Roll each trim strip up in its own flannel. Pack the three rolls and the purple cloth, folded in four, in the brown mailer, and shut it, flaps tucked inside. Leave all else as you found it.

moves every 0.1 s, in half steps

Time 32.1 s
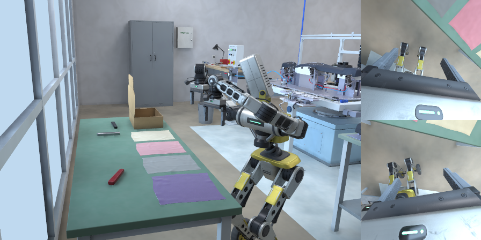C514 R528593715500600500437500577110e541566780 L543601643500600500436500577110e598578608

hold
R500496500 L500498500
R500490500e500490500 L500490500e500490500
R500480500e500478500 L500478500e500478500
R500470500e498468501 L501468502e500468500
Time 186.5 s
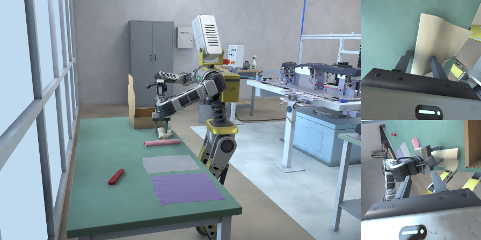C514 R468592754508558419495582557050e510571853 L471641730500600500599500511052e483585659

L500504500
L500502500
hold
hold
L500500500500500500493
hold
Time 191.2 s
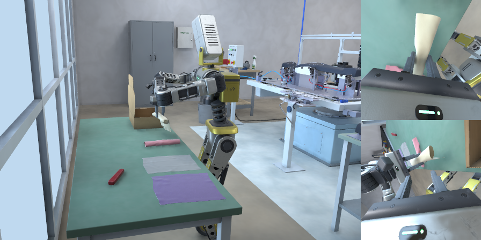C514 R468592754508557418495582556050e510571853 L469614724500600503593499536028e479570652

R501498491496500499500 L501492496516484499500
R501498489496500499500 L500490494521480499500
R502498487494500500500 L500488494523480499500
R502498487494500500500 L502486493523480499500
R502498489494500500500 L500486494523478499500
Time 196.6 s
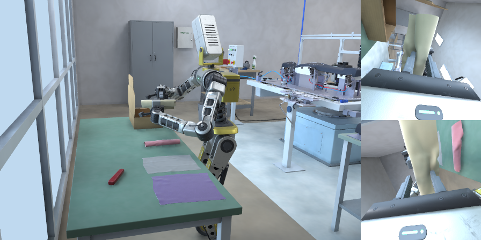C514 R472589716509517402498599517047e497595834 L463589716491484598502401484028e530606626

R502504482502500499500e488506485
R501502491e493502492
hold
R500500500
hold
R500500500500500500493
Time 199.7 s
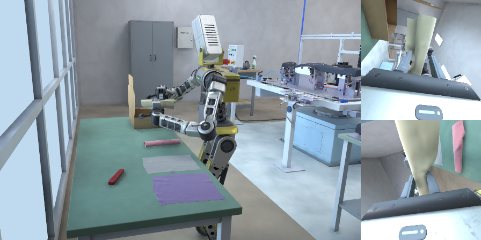C514 R472589714509518402499598518030e496595832 L464590709491483598501401483046e533605624

L503506461
L503506467e516502499
L502504476
L501502489
hold
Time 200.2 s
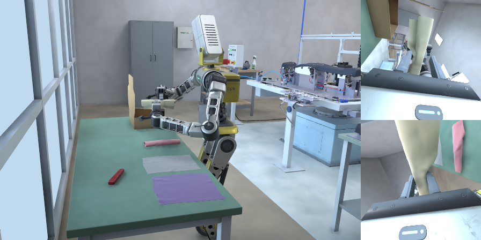C514 R472589714509518402499598518030e496595832 L464591703491483598501401483046e537605622

hold
hold
R500504500503498501500 L502502495495500504500
R500508500507498502500 L505504490489498506500
R500512500511496501500 L507504485480498509500
R498516501515496499500 L509508482474498511500
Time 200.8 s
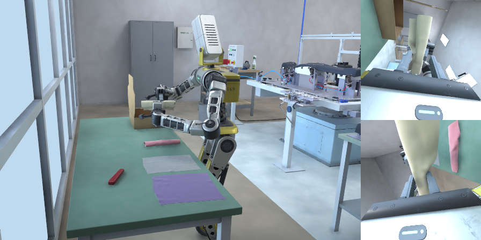C514 R472591714511524403498597524030e494594832 L466592700490494599507400494046e537602619

R498520501517496500500 L508508480472496512500
R500520500517496500500 L508508480470496512500
R501520502517494500500 L510508480470498512500
R499520503517494500500 L510510480470498512500
R499520503517496500500 L510510480470496512500
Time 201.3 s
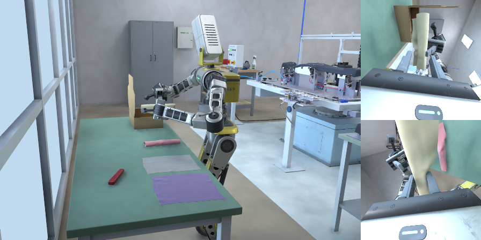C514 R472597714515539409496592539030e490591830 L468594695487520597518404522046e540591611

R501522502517496500500 L508510480472496512500
R499522503517496500500 L508510480472496512500
R498522501517496500500 L508510480470498512500
R498524501517496500500 L508510480470498512500
R499524503517494500500 L510510480472498510500
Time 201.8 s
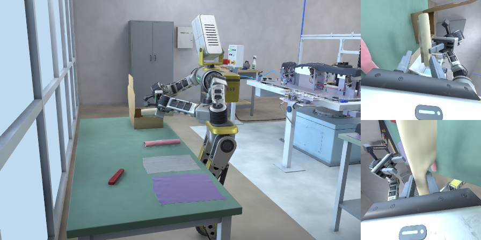C514 R472603715518553417494585553030e485588827 L470597689480543588527416547046e543580606

R499524503517494500500 L511510482471500508500
R499524503517496500500 L511510482470504506500
R499524503516496503500 L512510481472510503500
R498524501516496505500 L512510481473512501500
R500526500516498505500 L513512483471512502500
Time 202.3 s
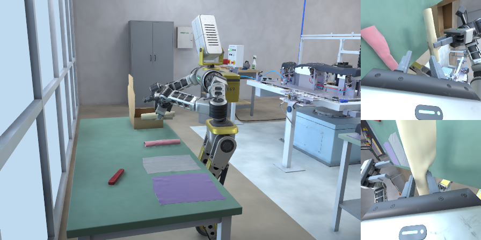C514 R471610715520566427489575565030e481587823 L474600684484564575534433566046e543573604

R497526499515498506500 L513514483471512502500
R499528498515498506500 L512514481470512500500
R498528494517498507500 L512514481470512500500
R498530494517498507500 L512514479471512502500
R500530494515498507500 L512514481471512502500
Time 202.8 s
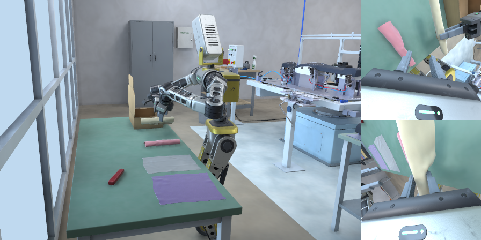C514 R471618714517577438484564575030e478586818 L477604679490582556543453577046e538573604

R501530491515498507500 L512514481470512500500
R501530489517498507500 L512516481470512500500
R499532490517498507500 L512516481471512502500
R501532491515496507500 L512516481471512502500
R501532491515496506500 L513516483472512499500
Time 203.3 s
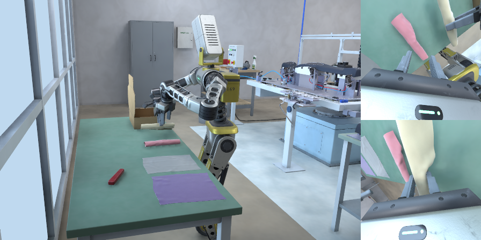C514 R471626711514586451478551583030e474586810 L480608674494595532552475582046e532575606

R501530489515498506500 L511514483472512499500
R499526490513500506500 L508512487477510501500
R500518494510498505500 L507508489484506501500
R501510497
L502502499497502499500
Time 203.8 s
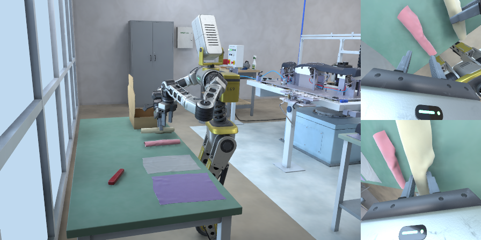C514 R471632710511591459475542587030e472586804 L482610671496598518557488581046e528577607

R500500500 L500500500
L500500500500500500500
hold
R500500500 L500500500
R500504500502500499500
R501510502504502501500
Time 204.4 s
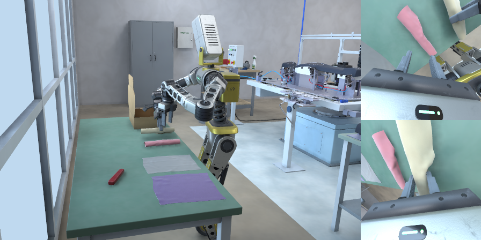C514 R471632710511591460476542588030e472586804 L482610671496598517557488581046e527577608

R499516503504502501500
R499518503506500500500
R497518503509500501500
R498514505510500503500
R498512505512500504500
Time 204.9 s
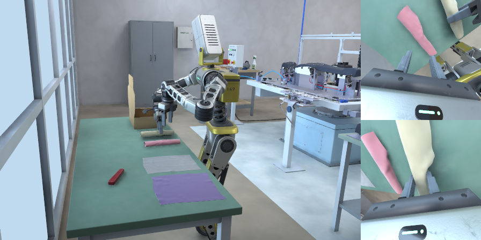C514 R471637711510594467476535591030e472586801 L482610671496598517557488581046e527577608

R498510507516500505500
R496508508516500505500
R497508510516500505500
R497508510516500505500
R496508508516500505500
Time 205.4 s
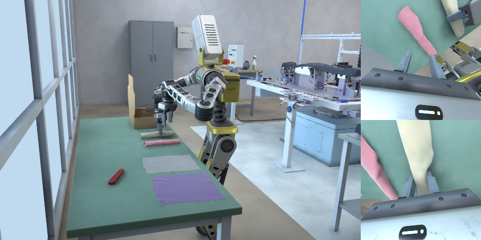C514 R470639713505598482474519595030e470584796 L482610671496598517557488581046e527577608

R497508510516500505500
R497506510516500505500
R497506510516500505500
R497506510516500503500
R496504508514500504500
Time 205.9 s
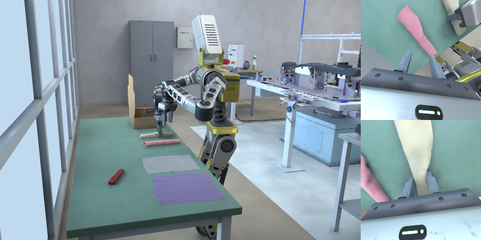C514 R469641715501600496474504596030e468582790 L482610671496598517557488581046e527577608

R498504505510500503500
hold
hold
hold
R500500500502500499518
hold
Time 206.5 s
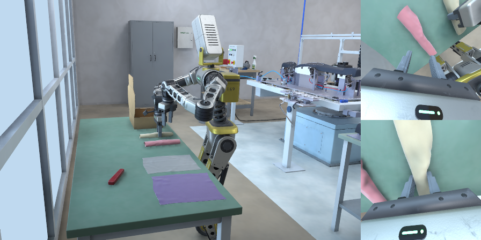C514 R469641716500600500474500597044e468582788 L482610671496598517557488581046e527577608

R500500500500500500500
hold
hold
hold
R500490500
R501476502
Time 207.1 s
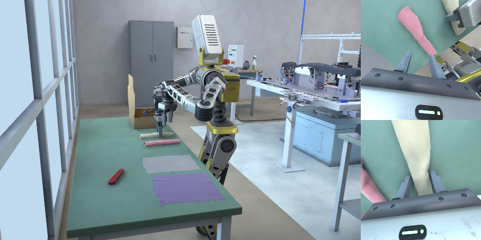C514 R469641716500600500474500597048e468581788 L482610671496598517557488581046e527577608

R500462500
R500456500
R499452498
R499452496
R495452491
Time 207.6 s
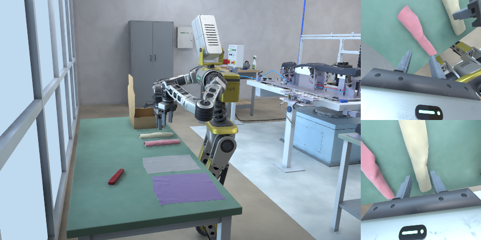C514 R468629716500600500474500597048e466576788 L482610671496598517557488581046e527577608

R491452486
R488454483
R488456483
R488464485
R491474486
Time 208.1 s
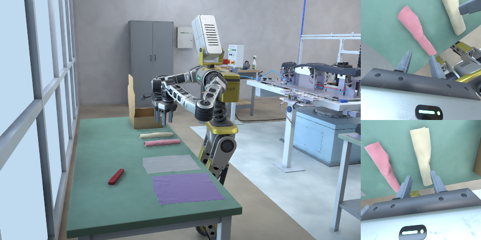C514 R466617712500600500474500597048e464569783 L482610671496598517557488581046e527577608

R496486493
R499496498
hold
hold
B500500501
B500500506
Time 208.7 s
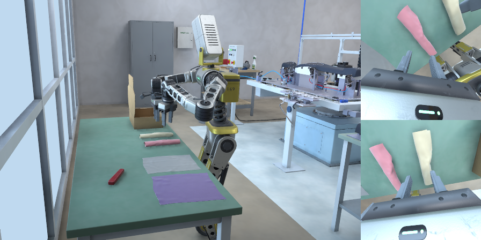C514 R465615710500600500474500596048e464568782 L482610671496598517557488581046e528577608

B499500512
B499500519
B499500525
B499500532
R499500498 B499500538
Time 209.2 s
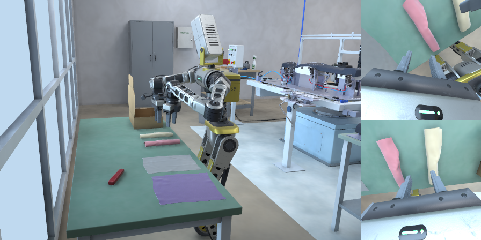C514 R468615702500600500465500594048e461568775 L489610665494598517549488586046e538577606

B498500544
B498500549
L502500499 B498500554
B498500559
B497500563
